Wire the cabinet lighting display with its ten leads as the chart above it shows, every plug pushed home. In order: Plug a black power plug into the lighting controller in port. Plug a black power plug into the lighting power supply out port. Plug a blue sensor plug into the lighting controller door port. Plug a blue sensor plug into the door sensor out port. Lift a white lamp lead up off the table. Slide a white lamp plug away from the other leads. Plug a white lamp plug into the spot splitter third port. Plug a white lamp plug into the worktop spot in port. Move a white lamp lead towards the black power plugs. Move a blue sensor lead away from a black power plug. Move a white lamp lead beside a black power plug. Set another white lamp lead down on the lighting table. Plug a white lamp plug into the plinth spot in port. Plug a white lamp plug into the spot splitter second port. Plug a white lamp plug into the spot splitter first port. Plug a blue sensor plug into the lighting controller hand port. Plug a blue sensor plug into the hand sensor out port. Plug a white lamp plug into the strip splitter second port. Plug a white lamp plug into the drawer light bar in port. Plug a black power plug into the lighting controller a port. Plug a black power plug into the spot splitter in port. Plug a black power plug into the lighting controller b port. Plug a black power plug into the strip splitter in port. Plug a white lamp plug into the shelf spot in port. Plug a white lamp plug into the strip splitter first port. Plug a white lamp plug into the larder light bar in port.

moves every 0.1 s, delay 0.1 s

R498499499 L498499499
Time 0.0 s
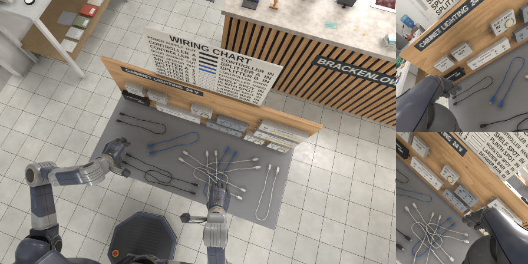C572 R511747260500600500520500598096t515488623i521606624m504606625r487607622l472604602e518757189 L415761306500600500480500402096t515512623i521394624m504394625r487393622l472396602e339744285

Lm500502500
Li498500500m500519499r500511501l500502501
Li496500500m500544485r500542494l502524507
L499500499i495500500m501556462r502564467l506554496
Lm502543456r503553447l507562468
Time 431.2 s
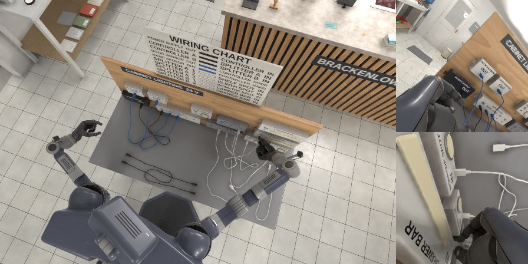C572 R578807337452507588492599488000t513539623i516559625m506545563r490543556l478542551e542796253 L365806354599514500500500400019t515477624i515429625m507457574r490460566l478461559e362817270

R500501500t502507498i501492498
R500501499t499500500i500501500
Rt500499499i500503500
R499500498t500502499i500501500
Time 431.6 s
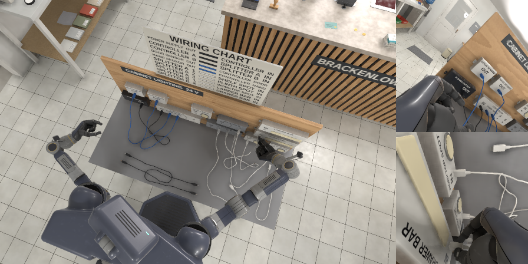C572 R579807337453507588492599488002t512536623i516560625m506545563r490543556l478542551e542796252 L365806354599514500500500400019t515477624i515429625m507457574r490460566l478461559e362817270

R499500487t501501499i500501500e500505491
R500499475t501495500i499506500m500500501r500499501l500500501e500509486
R498498473499496496500t501488501i499510500m500499505r500498504l500498504e501506488
R496496477498491491500t501488501m500499504r500499503l500499503
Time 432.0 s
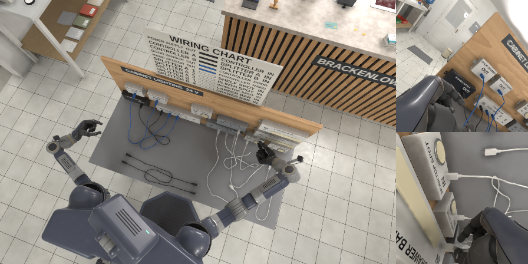C572 R578807329451508587495599487008t513531623i515565625m507545564r490542557l478541552e541799248 L365806354599514500500500400019t515477624i515429625m507457574r490460566l478461559e362817270

R495497481497488489500t501492501i500505500m500499507r500498506l501499504
R495497485497487488500t501497501m500500504r500499504
R495496487498487487500m500501504r500500504l501498504
R494496486499487487500m500500502r500500503
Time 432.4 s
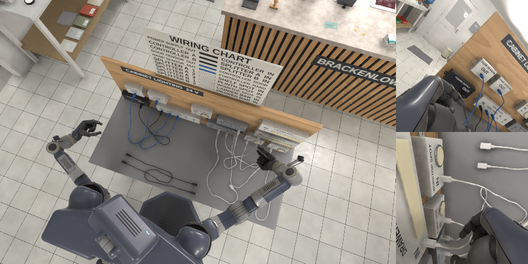C572 R576806321439522576516598484019t514523624i515570625m507544570r490541563l478540556e543798245 L365806354599514500500500400019t515477624i515429625m507457574r490460566l478461559e363817270

R494497486499486487500m500500502l501499503
R495497486500486487500m500500502r500500502
R495496486501487486500m500500502r500500502
R494497486501487487500l500500501
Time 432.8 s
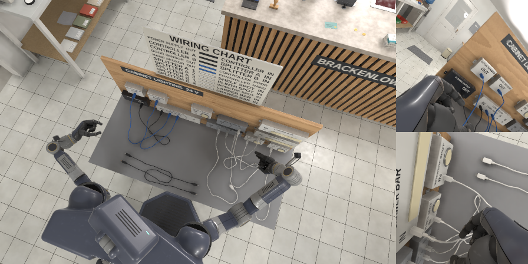C572 R573806315430536562538592490019t515523624i515570625m507544573r490541565l479539559e544799242 L365806354599514500500500400019t515477624i515429625m507457574r490460566l478461559e363817270

R493497486502487487500m500500502r500499501e505501485
R493497487502487487500e508500478
R494497486503487487500e508499476
R494497486504487488500e506498475
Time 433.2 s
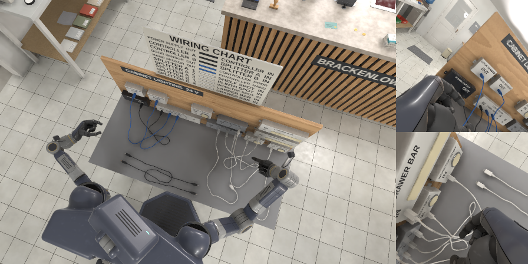C572 R570805309428549549557582502019t515523624i515570625m507544575r490540566l479539560e546799234 L365806354599514500500500400019t515477624i515429625m507457574r490460566l478461559e362817270

R493498486504487488500e505498474
R492499486505487488500e502501478
R492499486506487488500e496505483
R491500487506487488500e493508487
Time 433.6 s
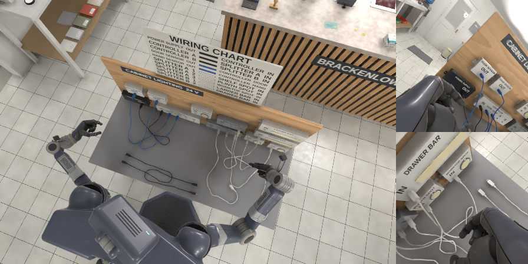C572 R567805303429559539569570520019t515523624i515570625m507544575r490540566l479539560e547800224 L365806354599514500500500400019t515477624i515429625m507457574r490460566l478461559e362817270

R491501487506487489500
R491502487507487489500
R490504488508487489500
R490506490508487490500
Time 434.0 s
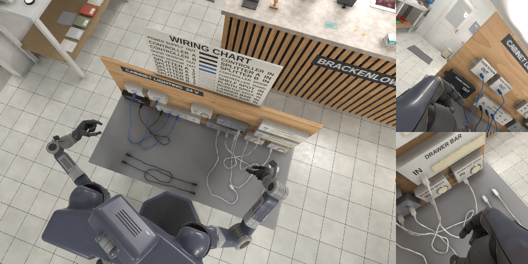C572 R563807297433567532574554541019t515523624i515570625m507544575r490540566l479539560e542805219 L365806354599514500500500400019t515477624i515429625m507457574r490460566l478461559e362817270

R490508492508487490500
R490510495509487490500
R491511498509487491500
R491512500510487491500
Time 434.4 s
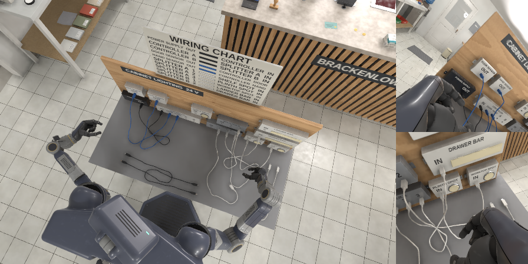C572 R559811295438573528570536561019t515523624i515570625m507544575r490540566l479539560e534811215 L365806354599514500500500400019t515477624i515429625m507457574r490460566l478461559e362817270

R492513501510487492500
R492513502510487492500
R493513502511487493500
R493513502512487493500
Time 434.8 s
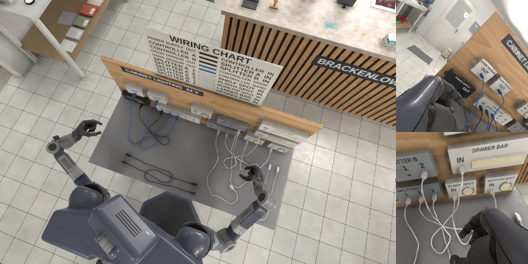C572 R556817297442576528559517579019t515523624i515570625m507544575r490540566l479539560e525816214 L365806354599514500500500400019t515477624i515429625m507457574r490460566l478461559e362817270

R493513503512487494500
R494512503511488495500
R497507501507493496500
R499502499
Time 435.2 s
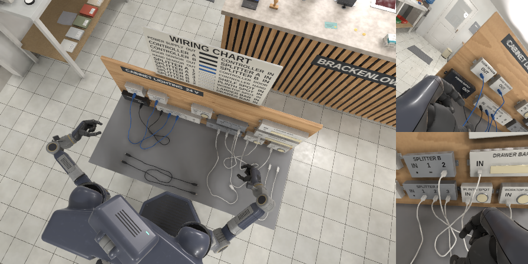C572 R553822298443577530546500589019t515523624i515570625m507544575r490540566l479539560e519819214 L365806354599514500500500400019t515477624i515429625m507457574r490460566l478461559e362817270

hold
hold
R500500499 B500504500
B498516501
